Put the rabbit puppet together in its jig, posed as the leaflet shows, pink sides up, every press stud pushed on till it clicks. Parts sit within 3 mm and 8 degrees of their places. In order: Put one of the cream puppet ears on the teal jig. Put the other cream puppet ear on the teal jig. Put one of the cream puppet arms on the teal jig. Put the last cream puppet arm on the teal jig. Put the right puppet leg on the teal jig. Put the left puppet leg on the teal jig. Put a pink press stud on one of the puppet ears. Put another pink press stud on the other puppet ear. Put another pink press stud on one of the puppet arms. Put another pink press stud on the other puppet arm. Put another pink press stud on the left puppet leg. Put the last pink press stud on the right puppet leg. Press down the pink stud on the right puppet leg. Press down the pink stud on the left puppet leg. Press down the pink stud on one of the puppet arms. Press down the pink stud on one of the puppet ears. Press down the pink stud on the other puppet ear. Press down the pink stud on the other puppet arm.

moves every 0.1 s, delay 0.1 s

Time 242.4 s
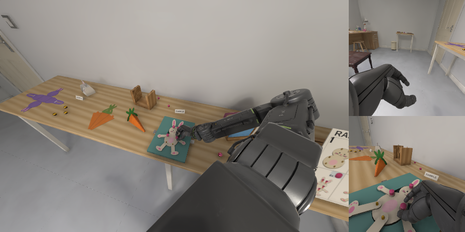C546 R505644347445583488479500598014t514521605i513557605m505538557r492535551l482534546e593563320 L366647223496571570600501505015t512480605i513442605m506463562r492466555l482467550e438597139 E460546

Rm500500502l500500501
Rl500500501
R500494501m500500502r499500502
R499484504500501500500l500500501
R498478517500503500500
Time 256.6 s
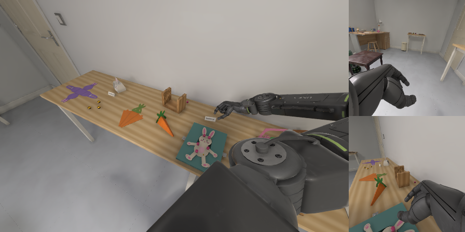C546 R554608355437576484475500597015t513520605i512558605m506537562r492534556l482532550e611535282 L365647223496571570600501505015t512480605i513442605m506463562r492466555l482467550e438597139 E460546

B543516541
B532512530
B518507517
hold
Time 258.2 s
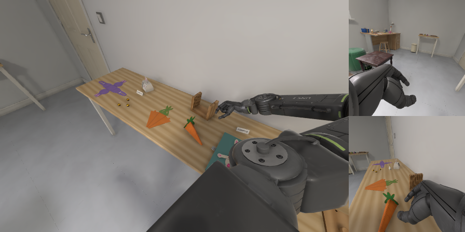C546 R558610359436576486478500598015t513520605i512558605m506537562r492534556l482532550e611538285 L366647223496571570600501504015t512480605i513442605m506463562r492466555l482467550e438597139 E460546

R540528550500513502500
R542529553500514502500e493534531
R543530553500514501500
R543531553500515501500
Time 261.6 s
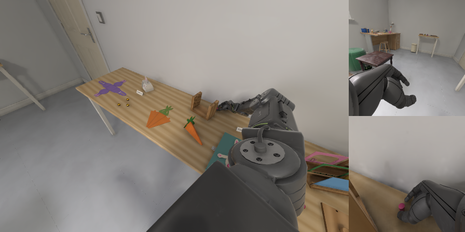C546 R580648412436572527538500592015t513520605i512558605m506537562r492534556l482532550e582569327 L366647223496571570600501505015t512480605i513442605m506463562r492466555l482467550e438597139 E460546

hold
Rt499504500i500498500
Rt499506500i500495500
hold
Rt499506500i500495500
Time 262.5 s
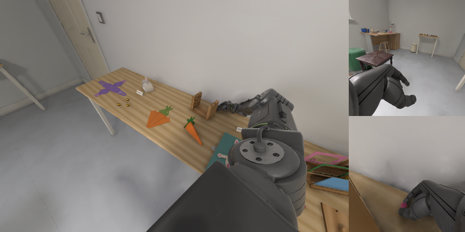C546 R579649413436572527539500592005t514527605i513552606m506537562r492534556l482532550e582569327 L366647223496571570600501505015t512480605i513442605m506463562r492466555l482467550e438597139 E460546

Rt500510497i501490497m500500497r500500497l500501498
Rt500513495i502488495l501500498
Rt500509497i501492497l501501498
Rt500505499i501496499m500500497r500500498l501500498
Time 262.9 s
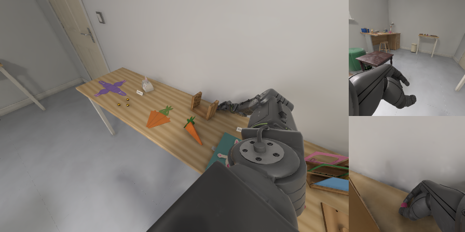C546 R579649413436572527539500592003t514528604i513551605m506537560r492534553l482533548e582569327 L366647223496571570600501505015t512480605i513442605m506463562r492466555l482467550e438597139 E460546

Rr500500498
Rm500500497r500500498l500500498
Ri501494498r500501498
hold
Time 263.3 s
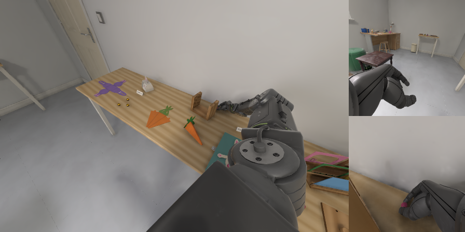C546 R579649413436572527539500592003t514529605i513552605m506537557r492534551l483533546e582569327 L366647223496571570600501505015t512480605i513442605m506463562r492466555l482467550e438597139 E460546

hold
R500489499
R500477499
R500460499
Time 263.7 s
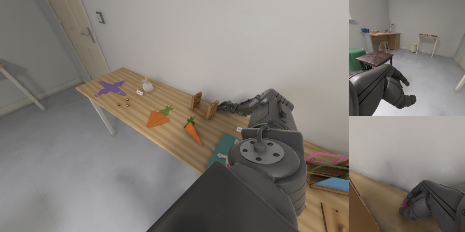C546 R579649413436572527539500592004t514528605i514552605m506537556r492535550l482533545e582569327 L366647223496571570600501505015t512480605i513442605m506463562r492466555l482467550e438597139 E460546

R500447499
R499442499500499500500t500507498l500501500
R500444499t501508497i501493498m500500499r499501499l500501499
R501454500t501509497i501491498m500500498r499501498
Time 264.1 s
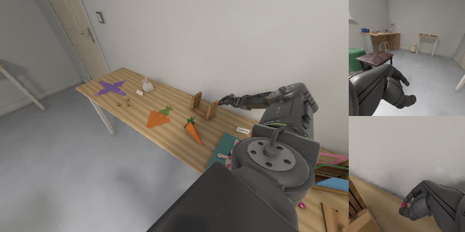C546 R579635413436572527539500592004t513528605i514552605m506537556r492535550l482534545e592559321 L366647223496571570600501505015t512480605i513442605m506463562r492466555l482467550e438597139 E460546

R501466500t501510497i501490497l500501498
R500480500t501511496i501488496m500500498r500501498
Rt501509497i501490496m500501498
Rt501506498i501494498
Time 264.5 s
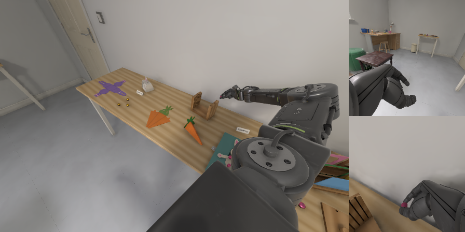C546 R579622413436572527539500592003t514529604i513551605m506537554r491536548l482535543e597555315 L365647223496571570600501505015t512480605i513442605m506463562r492466555l482467550e438597139 E460546

Rt501505499i501496499m500500501r500500501l500500501
R500499499r500499501l500499501
Rm500499502r500499502
Rt500505499l501499501 B497500500
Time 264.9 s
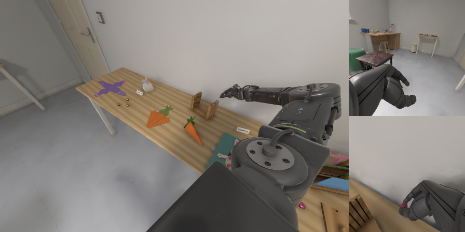C546 R579622413436572527538500592004t514529604i513552605m506537554r492536548l482535544e597555315 L365647223496571570600501505015t512480605i513442605m506463562r492466555l482467550e438597139 E460546

B490499499
B479498498
B468497497
B457496496
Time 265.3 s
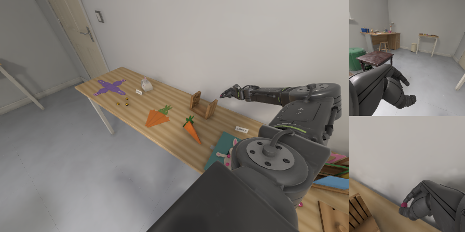C546 R580622412436572527538500592003t514529605i513552605m506537555r492535549l482534545e599555313 L366647223497571570600500504015t512480605i513442605m506463562r492466555l482467550e439597137 E460546

B448495494
B441494494
B437494493
B433494493
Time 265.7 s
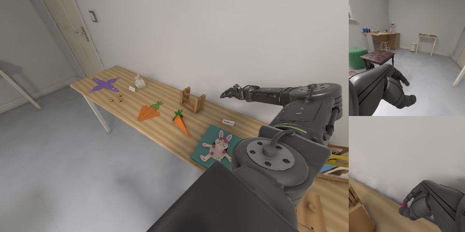C546 R579621412436572527538500592003t514529605i513552605m506537555r492535550l482534545e601555312 L366647223496571570600501504015t512480605i513442605m506463562r492466555l482467550e441597136 E460546

B432494493
B432494493
B435494493
B439494494
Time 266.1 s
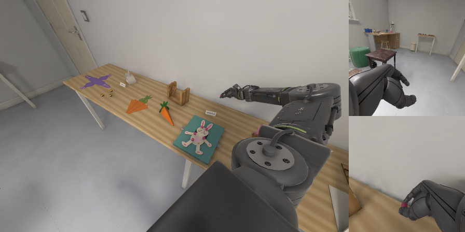C546 R579621413436572527538500592003t514529605i513552605m506537555r492535550l482534545e600555312 L365647223496571570600501505015t512480605i513442605m506463562r492466555l482467550e440597136 E460546

B446495495
B453496495
B463496496
B473497497
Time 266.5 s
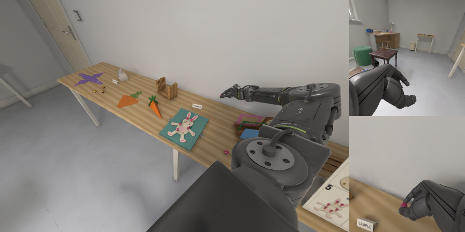C546 R579621413436572527538500592003t514529605i513552605m506537555r492535550l482534545e598555313 L365647224496571570600501505015t512480605i513442605m506463562r492466555l482467550e439597138 E460546

B485498498
hold
hold
hold
